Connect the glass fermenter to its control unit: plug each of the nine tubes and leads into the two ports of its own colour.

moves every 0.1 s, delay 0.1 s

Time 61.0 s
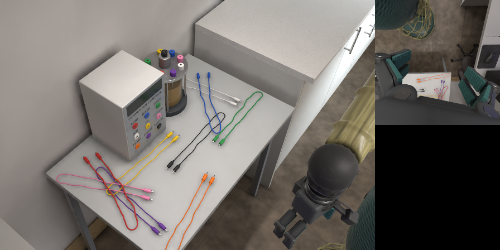C550 R567709352499600501418500442112e645632442

hold
B504500500
B514500500
B528500500
B541500500
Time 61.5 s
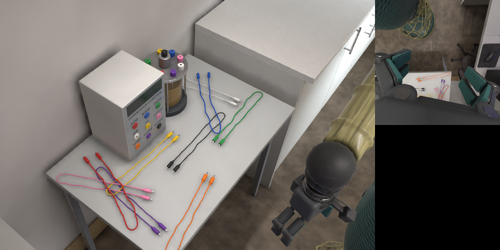C550 R565709354499600501418500442112e644632444

B551500500
B557500500
B560500500
B559500500
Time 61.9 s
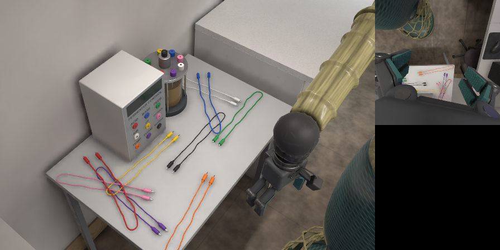C550 R552709374499600501418500442112e631632461

B555500501
B547500501
B536500500
B523500500
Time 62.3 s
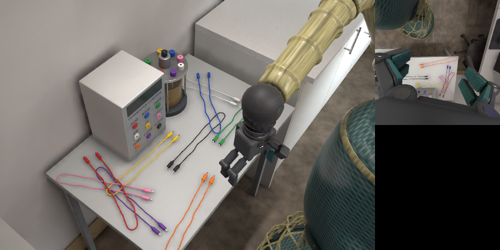C550 R538709392500600500418500442112e618632480

B509500501
B502500508
B500500519
B499500532
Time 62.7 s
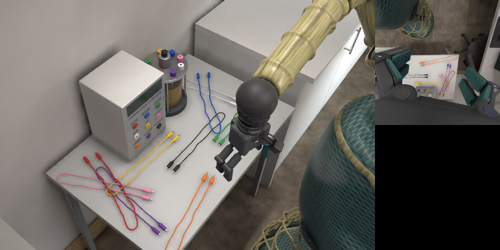C550 R537709393499600501419500441112e614632485

R499501500 B499500544
B499500555
B499500564
B499500570
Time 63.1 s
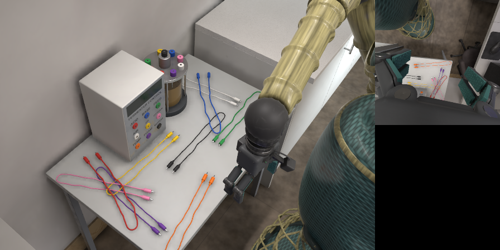C550 R541709378499600500429500430112e605632480

B499500574
R500499499 B500500576
B500500575
R500500500 B500500571
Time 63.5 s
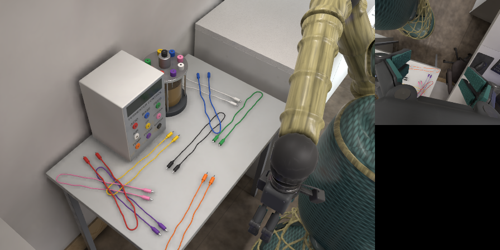C550 R552709355499600501446500416112e591632469

B499500566
B499500558
B500500549
B500500538
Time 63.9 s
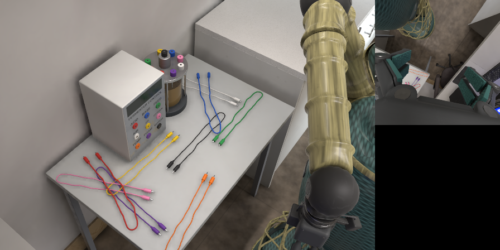C550 R565709338499600500463500407112e582632457

R499500501 B500500526
R500500501 B500500512
hold
R499500501
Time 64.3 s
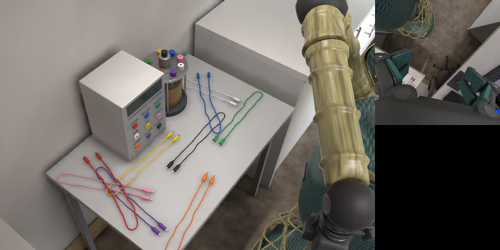C550 R570709333499600500470500405112e578632452

hold
R500500500
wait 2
R500501500
R500506500e500506500
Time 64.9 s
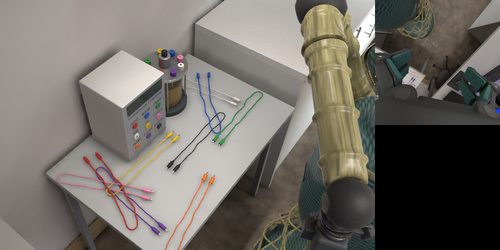C550 R570709333499600500469500405112e578632452

R500514500e500514500
R500521500e500520500
R500525500e499522499
R500525500e499522500
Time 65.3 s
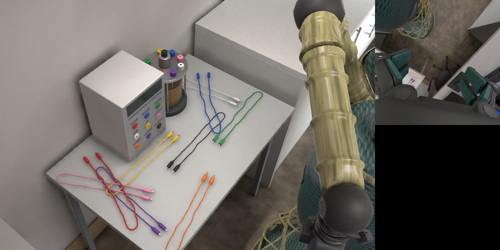C550 R570715333499600500469500405112e578637452

R500522500e499521500
R500519500e500520500
R500517500e501519500
R500512500e502518501
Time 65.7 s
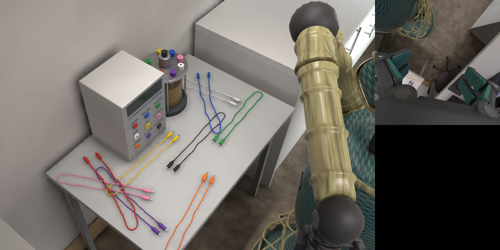C550 R570725333499600500469500405112e577647452

hold
hold
hold
hold
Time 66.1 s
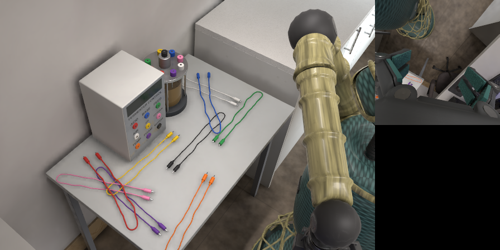C550 R570728333499600500469500405112e578651452

R500501500
hold
R499501501
R496502502500502501500
R492502504500504501500
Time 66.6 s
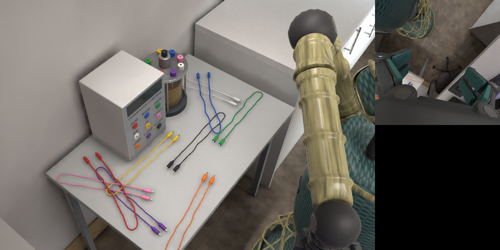C550 R570728333499600500469500405112e578651452

R489503507500505502500e497501505
R485505510500506502500e496502507
R481507512500508503500e497501508
R478508514501510504500e497501509
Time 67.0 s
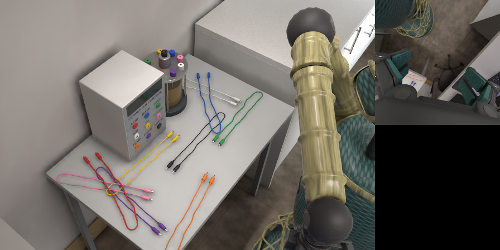C550 R565730336497600500463499407112e577651455

R475509517501511504500e496501511
R472510520500513504500e495501514
R469511523500514505500e495501516
R467513526500515506500e495502516
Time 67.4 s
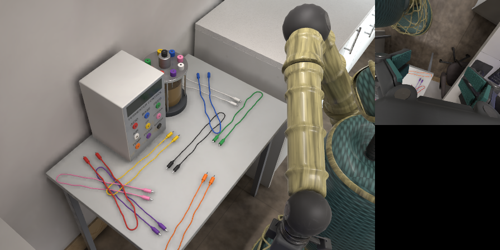C550 R554734344491600502447497415112e575652460

R465515529500517506500e495502518
R463516532500518506500e495502519
R462517536500519506500e494503521
R462519540500520507500e494504523
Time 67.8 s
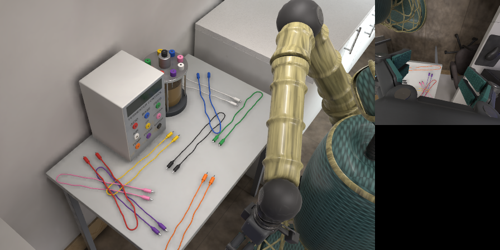C550 R539740357484599505428492431112e573653468

R462521544500520507500e494504524
R462523547499521507500e494505525
R462526550499522508500e494506527
R462528553499522508500e494508528
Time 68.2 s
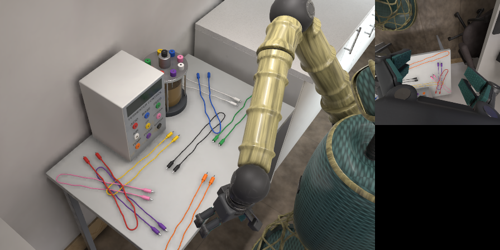C550 R522749376477597510412483456112e570655479

R461528556498522509500e495508530
R457528556496520512500e496509532
R454524548494514514500e497508530
R454517535493506515500e498507526
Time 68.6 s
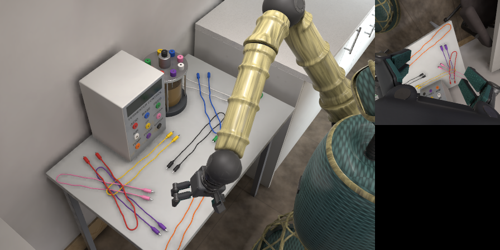C550 R505762400467593515406469487112e567659493

R456509524493499516500e500506523
R459504516493494516500
R462502514493492516500
R465502513493491515500e502505521
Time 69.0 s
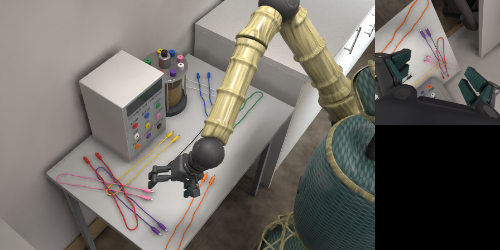C550 R486767412448585505415448493112e566663503

R470502512493490513500e502506521
R475502511493488512500e503506521
R480501507494486511500e503506521
R484499502496483511500e503506519
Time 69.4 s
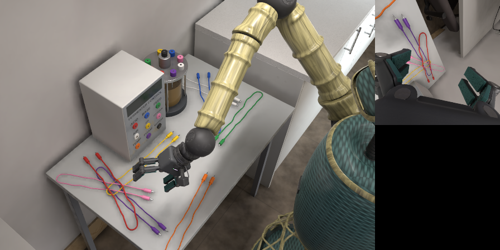C550 R472768418433573488428432488112e567665512

R489495495498479511500e503505517
R495492490500476511500e504504515
R500490487502474511500e504503513
R504492486503473510500e503504512
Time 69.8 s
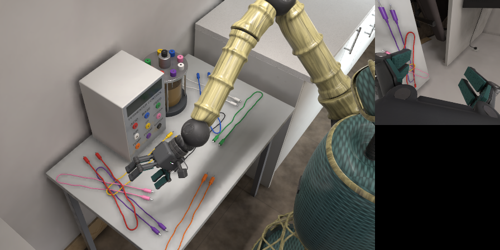C550 R467767417429562465446421471112e569667519

R509494487505473509500e503504512
R513499491506473509500e503504511
R517502495507473508500
R519507500509473507500
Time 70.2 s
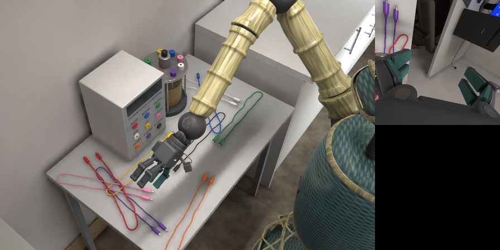C550 R471765412440556443474419448112e570668523

R518510505510475506500
R517513509511476506500e502502507
R516516512513477506500e501503507
R514518517514479505500e501503506
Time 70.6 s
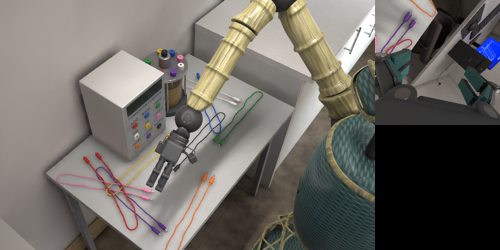C550 R479769413459561432505427432112e572669527

R512519521514480504500e501502504
R512520524514480504500e501501504
R511521527515481503500e501501503
R510520529515483503500e501501503
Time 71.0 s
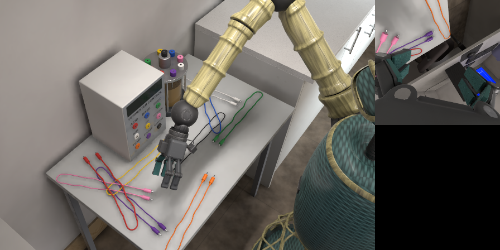C550 R485778422475572436533444424112e572671530

R509519530515484502500e501501503
R507518532515485502500e501501502
R505518533515486502500e501501501
R504516533515487501500e501500501
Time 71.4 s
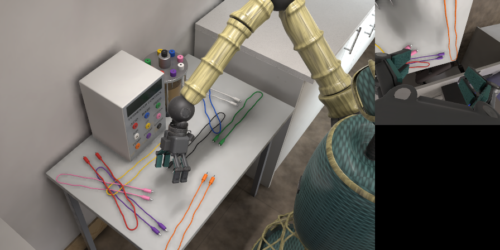C550 R489786436487585449553462424112e573672533

R504514534515488501500e500500501
R503512533514489501500e501500501
R502510531513490500500e500500501
R501509529512491500500e500500500
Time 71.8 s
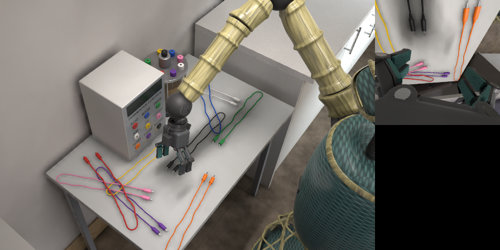C550 R491793451493594466568479430112e573673534

R500508528512493500500e500500500
R499506526511494500500
R499504523509494500500e500499499
R499503520508494500500e500501501
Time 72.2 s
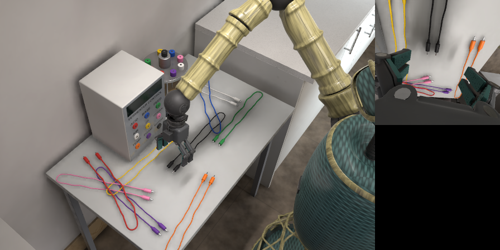C550 R491797464497598482576491435112e573673535

R499503518508496500500e500501501
R499503515507497500500
R500502512505497500500
R500501509504498500500e501500501
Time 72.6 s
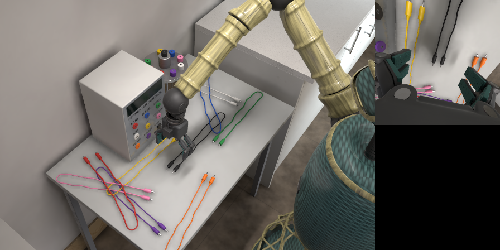C550 R491798473498600492580497440112e573674536

R500500506
R500500503501499500500
hold
hold
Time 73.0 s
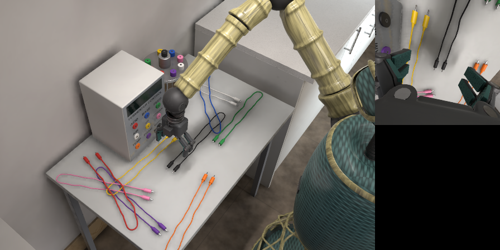C550 R491798476498600496582500442112e574674536

hold
hold
R499502499501500501500
R499510499
R499518499500500500460
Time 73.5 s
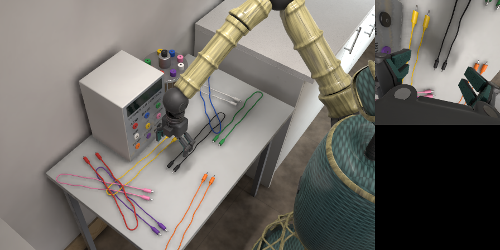C550 R491799476497600497582500442112e574674536

R499520499500500500460
R500516499500500500460
R501509499500500500472
R500504500
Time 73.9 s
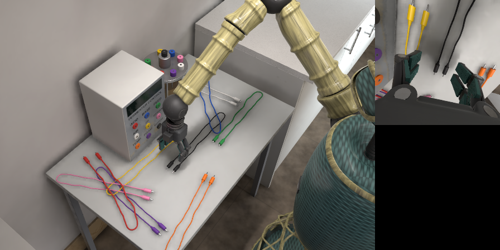C550 R491806475497600497582500443070e569676534

hold
R500501500
hold
hold
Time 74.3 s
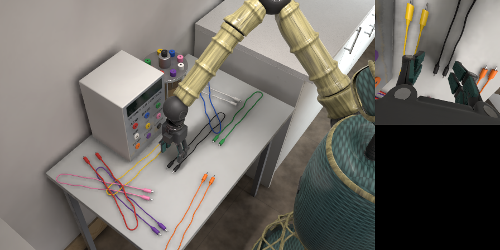C550 R491808475497600497582501442067e569676534

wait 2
R500503500500500500460
R500507500500500500460
R501509500500499500460
R501509500500499501471e496504501
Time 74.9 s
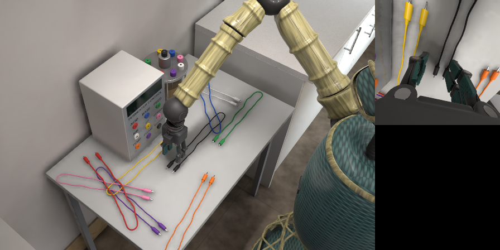C550 R491810475497600497582500443038e568677534

R501510500e495504500
R500511499e493505498
R499510499e494505497
R500508500e495504498
